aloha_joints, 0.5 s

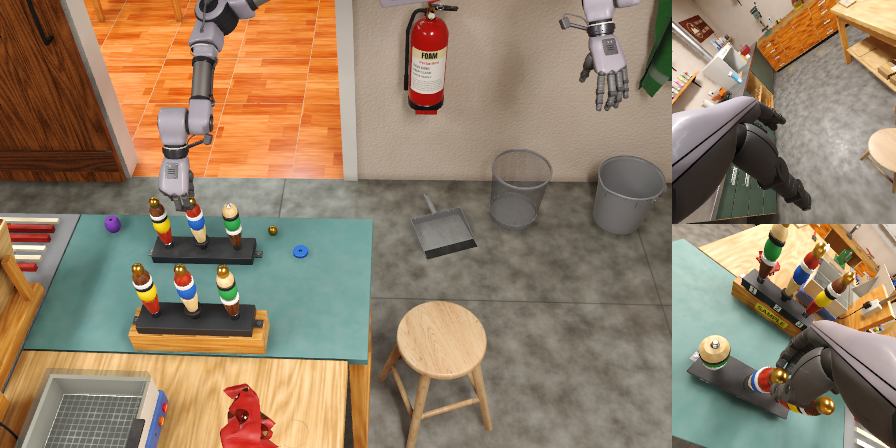R joints -21 71 78 72 -41 8, 343 -703 223, -20 6 -98, 93 -30 -21, 20, tips 15 27 124, 22 63 125, 5 62 125, -12 43 56, -28 40 51. L joints 4 74 125 -122 71 -144, 417 341 433, 0 0 -100, -100 0 0, 96, tips 15 12 123, 26 -105 124, 5 -106 125, -16 -106 122, -40 -102 103. Torso joints 801. Base. Camera 1669 -507 1482, -67 10 -73, 19 98 -5
[0.062, 1.295, 2.185, -2.129, 1.245, -2.517, 1.00, 0.015, 0.012, 0.123, 0.026, -0.105, 0.124, 0.005, -0.106, 0.125, -0.016, -0.106, 0.122, -0.040, -0.102, 0.103, -0.369, 1.235, 1.363, 1.249, -0.707, 0.136, 0.21, 0.015, 0.027, 0.124, 0.022, 0.063, 0.125, 0.005, 0.062, 0.125, -0.012, 0.043, 0.056, -0.028, 0.040, 0.051, 0.801, 0.000, 0.000, 0.000]

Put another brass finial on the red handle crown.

[0.067, 1.287, 2.184, -2.133, 1.252, -2.521, 1.00, 0.015, 0.012, 0.123, 0.026, -0.105, 0.124, 0.005, -0.106, 0.125, -0.016, -0.106, 0.122, -0.040, -0.102, 0.103, -0.252, 1.079, 1.422, 0.658, -1.101, 1.329, 0.06, 0.017, 0.048, 0.118, 0.021, 0.055, 0.122, 0.005, 0.051, 0.120, -0.012, 0.043, 0.056, -0.028, 0.041, 0.051, 0.801, 0.000, 0.000, 0.000]
